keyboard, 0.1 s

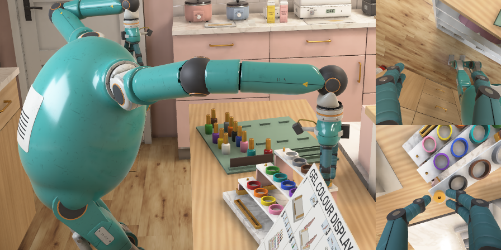R 306 592 1230, 0 100 0, 29 0 96, 28, tips 0 -23 146, 12 22 146, -12 22 146. L -229 532 2169, 0 100 0, 42 0 -91, 126, tips 0 75 145, 12 -74 147, -12 -74 147. Base. Camera 750, -1 34 94, 100 4 0

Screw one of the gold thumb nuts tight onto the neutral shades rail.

R> q12
